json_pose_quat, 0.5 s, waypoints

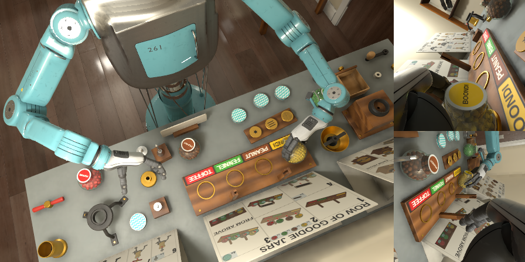R 505 -220 1041, 65 3 -76, -4 100 0, 96, tips 15 -12 123, 21 106 124, 4 106 125. L 563 278 901, 40 -26 -88, -20 91 -36, 75, tips 16 -2 124, 21 -92 125, 4 -93 126. Base. Camera 714 -87 1853, -34 8 -94, 37 93 -6
{"right": {"position": [0.505, -0.220, 1.041], "rotation": [0.344, -0.018, 0.939, 0.007], "gripper": 0.096, "thumb": [0.015, -0.012, 0.123], "index": [0.021, 0.106, 0.124], "middle": [0.004, 0.106, 0.125]}, "left": {"position": [0.563, 0.278, 0.901], "rotation": [0.188, -0.133, 0.960, -0.162], "gripper": 0.075, "thumb": [0.016, -0.002, 0.124], "index": [0.021, -0.092, 0.125], "middle": [0.004, -0.093, 0.126]}, "base": [0.000, 0.000, 0.000]}

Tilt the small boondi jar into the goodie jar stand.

{"right": {"position": [0.482, -0.281, 1.025], "rotation": [0.227, 0.069, 0.969, 0.065], "gripper": 0.094, "thumb": [0.015, -0.008, 0.124], "index": [0.021, 0.102, 0.125], "middle": [0.004, 0.101, 0.125]}, "left": {"position": [0.562, 0.278, 0.903], "gripper": 0.080, "thumb": [0.016, 0.001, 0.125], "index": [0.021, -0.095, 0.125], "middle": [0.004, -0.095, 0.126]}}
